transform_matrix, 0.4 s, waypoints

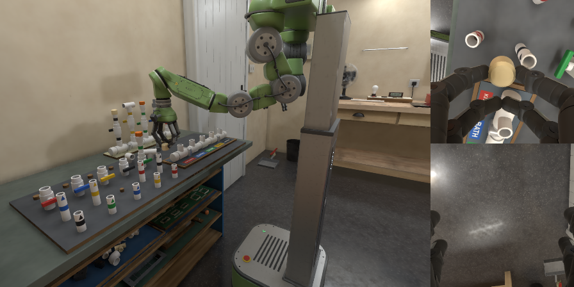R 261 -542 164, 0 -1 -100, 99 -16 0, 126, tips 18 -74 147, 18 74 147, -18 74 147, -18 -74 147. L 401 386 141, 0 -1 -100, 97 25 0, 23, tips 19 19 147, 18 -20 146, -18 -7 142, -18 6 142. Base. Camera -234 993 417, 52 -79 -31, -84 -54 -2
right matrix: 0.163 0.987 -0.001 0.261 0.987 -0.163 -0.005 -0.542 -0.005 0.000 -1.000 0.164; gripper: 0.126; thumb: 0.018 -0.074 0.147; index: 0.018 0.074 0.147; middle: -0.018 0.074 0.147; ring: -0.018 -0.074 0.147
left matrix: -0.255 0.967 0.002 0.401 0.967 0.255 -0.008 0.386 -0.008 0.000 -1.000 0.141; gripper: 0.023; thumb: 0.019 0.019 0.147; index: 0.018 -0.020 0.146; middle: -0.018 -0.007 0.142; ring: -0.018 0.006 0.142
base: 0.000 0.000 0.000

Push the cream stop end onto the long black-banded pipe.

left matrix: -0.252 0.968 -0.002 0.422 0.968 0.252 0.002 0.392 0.002 -0.001 -1.000 0.139; gripper: 0.008; thumb: 0.019 0.006 0.142; index: 0.018 -0.003 0.140; middle: -0.018 -0.003 0.141; ring: -0.018 0.003 0.140
